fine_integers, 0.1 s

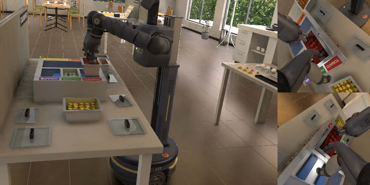R 498 126 185, 12 -38 -92, 15 92 -37, 59, tips 15 10 124, 23 84 125, 6 83 125, -10 40 66, -21 39 60. L 527 324 191, 23 47 -85, 7 87 50, 60, tips 15 -9 124, 24 -84 125, 6 -84 125, -9 -40 66, -21 -39 59. Base. Camera 907 1735 576, -40 -85 -34, -92 39 9
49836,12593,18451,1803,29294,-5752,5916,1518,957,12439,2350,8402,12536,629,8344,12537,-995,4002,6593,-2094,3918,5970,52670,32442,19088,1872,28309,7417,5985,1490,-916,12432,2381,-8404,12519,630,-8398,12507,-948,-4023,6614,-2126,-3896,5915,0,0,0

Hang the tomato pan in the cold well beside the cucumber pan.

49915,11740,15886,1771,29238,-6111,4372,1515,946,12437,2182,6402,12331,622,7087,12282,-1000,4002,6592,-2061,3920,5983,52776,33322,16416,1749,28275,7692,4454,1478,-853,12446,2259,-6716,12339,631,-7204,12308,-946,-4015,6611,-2104,-3897,5916,-3,0,5
